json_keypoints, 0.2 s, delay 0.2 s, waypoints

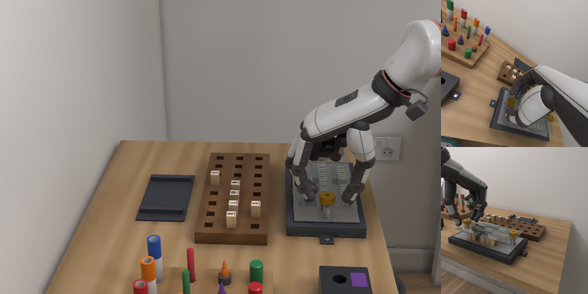R 340 -291 78, 0 -2 -100, 85 -53 1, 42, tips 21 35 177, 33 98 178, 9 98 178, -14 57 93, -30 55 84. Base. Camera 781 586 642, -25 -86 -44, -96 28 -2
{"arm": {"points": [339.4, -288.8, 197.8, 313.6, -275.1, 77.4, 366.1, -307.6, 78.3], "thumb": [21.3, 35.3, 176.6], "index": [33.5, 98.5, 178.0], "middle": [8.8, 98.2, 177.8], "ring": [-13.6, 56.7, 93.2], "little": [-30.5, 55.2, 83.9]}, "base": [0.0, 0.0, 0.000]}

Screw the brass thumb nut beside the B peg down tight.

{"arm": {"points": [339.4, -290.5, 197.5, 312.7, -277.9, 77.2, 366.9, -308.1, 78.0], "thumb": [20.6, 35.1, 176.8], "middle": [8.8, 97.9, 178.1], "ring": [-13.6, 56.8, 93.7], "little": [-30.2, 55.3, 84.2]}, "base": [-0.5, 0.2, 0.000]}
